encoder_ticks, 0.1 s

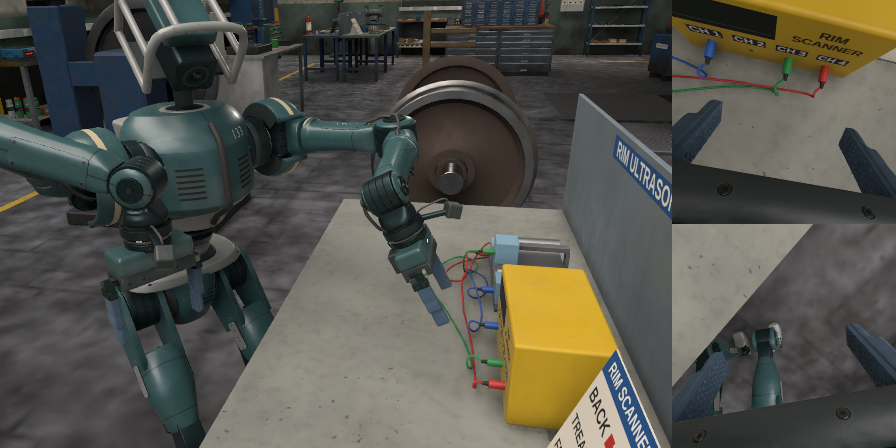R joints -29 129 31 117 -62 72 -137, 388 -284 203, 0 0 -100, 0 -100 0, 110. L joints 96 17 -97 75 -112 87 -88, 611 110 156, 40 26 -88, 53 -85 -1, 110. Torso joints 355. Base. Camera 1073 -591 633, -66 65 -38, 71 71 -2
1713,3510,2397,3383,1343,2862,484,110,3137,2237,942,2903,774,3038,1046,110,355,0,0,2048

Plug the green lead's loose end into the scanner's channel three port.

done
